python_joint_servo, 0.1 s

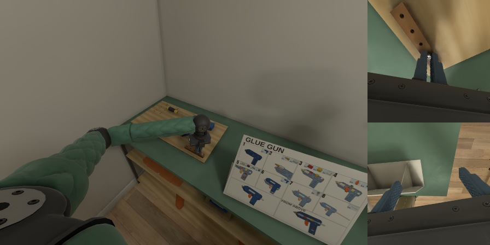R joints 101 81 -89 110 -84 100 -150, 645 -560 1167, 0 0 -100, 0 -100 0, 110. L joints 51 40 -67 117 62 -99 99, 638 117 841, 0 0 -100, 52 -86 0, 8. Torso joints 711. Base. Head 20 40. Camera 141 25 1479, 71 26 -65, 34 -94 0
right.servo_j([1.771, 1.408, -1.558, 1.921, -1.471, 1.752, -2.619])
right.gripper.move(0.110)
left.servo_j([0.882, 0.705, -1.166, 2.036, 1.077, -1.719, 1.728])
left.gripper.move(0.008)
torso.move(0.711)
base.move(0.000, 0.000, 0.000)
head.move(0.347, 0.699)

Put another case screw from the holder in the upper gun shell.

left.servo_j([0.888, 0.705, -1.160, 2.044, 1.086, -1.730, 1.733])
left.gripper.move(0.005)
